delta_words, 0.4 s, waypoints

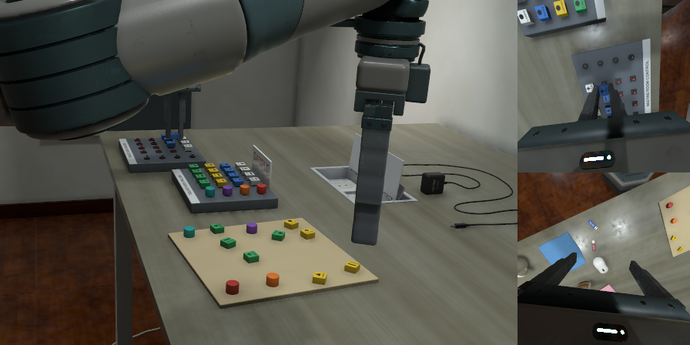R 133 251 672, 0 100 0, 21 0 98, 128. L -203 458 1720, 0 100 0, -97 0 -26, 22. Base. Camera 534, 2 31 95, 100 -5 0

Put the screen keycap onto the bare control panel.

R near 1 tipaway 0 L left 2 down 10 away 2 ccw 2 close 22 B500500500
